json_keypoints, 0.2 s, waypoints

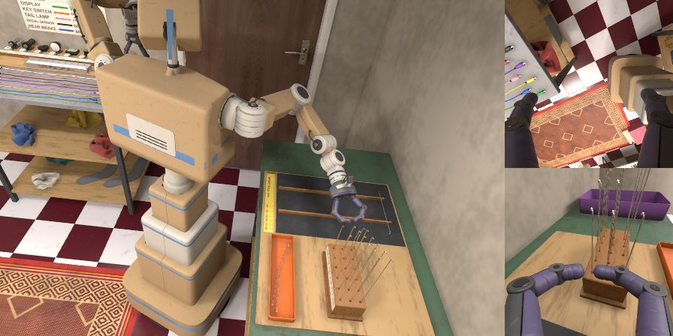R 27 -685 157, -72 -61 -32, -63 77 -5, 10, tips 0 -13 130, 0 13 130. L 348 469 244, 0 0 -100, -1 -100 0, 126, tips 0 75 146, 0 -74 147. Base. Camera -798 -649 1030, 68 28 -68, 46 -88 9
{"right": {"points": [113.6, -611.2, 194.5, 36.1, -696.2, 157.3, 17.4, -673.3, 155.8], "thumb": [0.0, -13.2, 129.5], "index": [0.0, 13.0, 130.3]}, "left": {"points": [348.4, 468.8, 363.7, 347.9, 395.6, 243.8, 348.8, 541.7, 243.6], "thumb": [0.0, 74.5, 146.0], "index": [0.0, -74.1, 146.5]}, "base": [0.0, 0.0, 0.000]}

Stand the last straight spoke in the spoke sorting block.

{"right": {"points": [156.2, -680.2, 203.9, 105.9, -753.3, 121.8, 88.9, -729.6, 116.5], "index": [0.0, 13.5, 130.3]}, "left": {"points": [347.9, 468.8, 363.8, 347.6, 395.7, 243.8, 348.5, 541.8, 243.8]}, "base": [0.3, -0.4, 0.000]}
